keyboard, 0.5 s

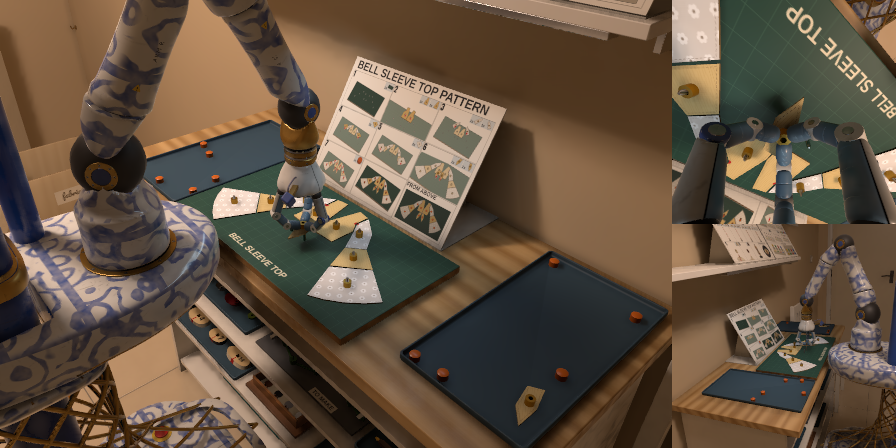R -63 643 964, 0 100 0, -74 0 67, 9, tips 0 -14 132, 11 6 132, -10 6 132. Base. Camera 693, 0 55 83, 100 0 0

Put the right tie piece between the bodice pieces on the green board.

> d2 f6 w3 q1 x9
